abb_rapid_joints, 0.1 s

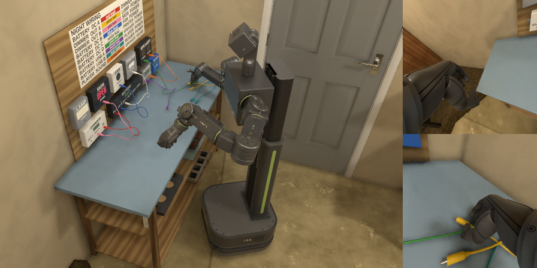R joints -22 27 61 87 17 -61 56, 199 -723 776, 34 -4 -94, -17 -98 -2, 10, tips 14 24 91, 15 55 92, 5 37 62, -8 34 56, -18 32 50. L joints 111 68 -100 130 66 -81 87, 471 239 1062, 5 -13 -99, -94 -35 0, 12, tips 14 -22 91, 14 -57 91, 5 -36 62, -8 -34 56, -18 -33 50. Torso joints 712. Base. Camera 583 1433 2120, -17 -75 -64, -98 19 3
T_ROB_R: MoveAbsJ [-21.6,26.9,61.0,86.7,16.7,-60.7,55.6], vmax, fine, tool0;
T_ROB_R: g_MoveTo 10.0;
T_ROB_R: Set_thumb [14.3,23.6,90.6];
T_ROB_R: Set_index [14.6,55.4,91.6];
T_ROB_R: Set_middle [4.8,37.0,62.2];
T_ROB_R: Set_ring [-8.3,33.7,55.6];
T_ROB_R: Set_little [-18.2,32.5,50.5];
T_ROB_L: MoveAbsJ [110.8,67.9,-99.8,130.2,66.0,-80.7,87.0], vmax, fine, tool0;
T_ROB_L: g_MoveTo 11.6;
T_ROB_L: Set_thumb [14.5,-22.3,90.8];
T_ROB_L: Set_index [14.4,-56.8,91.4];
T_ROB_L: Set_middle [5.4,-36.3,62.4];
T_ROB_L: Set_ring [-8.1,-33.8,55.8];
T_ROB_L: Set_little [-18.1,-32.6,50.3];
Set_torso [712.3];
Set_base [0.0,0.0,0.0];

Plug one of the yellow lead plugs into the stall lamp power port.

T_ROB_R: MoveAbsJ [-21.2,25.9,60.7,84.2,18.2,-55.8,54.0], vmax, fine, tool0;
T_ROB_R: g_MoveTo 9.7;
T_ROB_R: Set_thumb [14.4,23.4,90.4];
T_ROB_R: Set_index [14.6,55.5,91.7];
T_ROB_R: Set_middle [4.8,36.2,62.0];
T_ROB_R: Set_ring [-8.4,33.8,56.0];
T_ROB_R: Set_little [-18.0,32.6,49.6];
T_ROB_L: Set_index [14.3,-56.9,91.4];
T_ROB_L: Set_middle [4.6,-36.2,62.1];
T_ROB_L: Set_ring [-8.2,-34.5,55.6];
T_ROB_L: Set_little [-18.0,-32.7,50.3];
Set_base [0.1,0.1,0.0];
